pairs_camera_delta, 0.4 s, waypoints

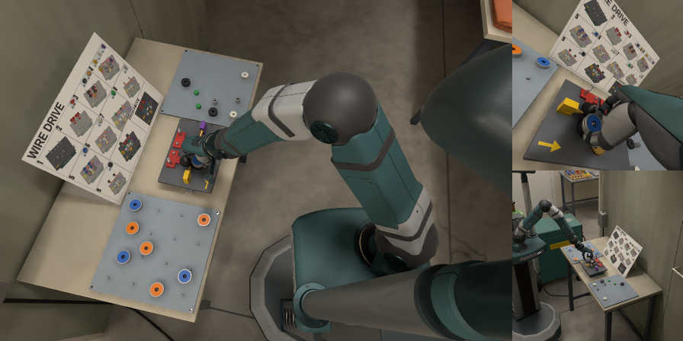R -174 -32 954, -5 38 92, -85 -50 16, 20, tips 15 23 124, 15 72 126, 6 45 63. Base. Camera 1827, 5 -39 -92

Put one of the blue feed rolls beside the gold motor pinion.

position x=-1 y=+3 z=+9 grip=-15 thumb thumb_x=+1 thumb_y=+7 thumb_z=-1 index index_x=+1 index_y=-7 index_z=-2 middle middle_x=+0 middle_y=+0 middle_z=+0 | base forward=+0 left=+0 turn_left=+0.0
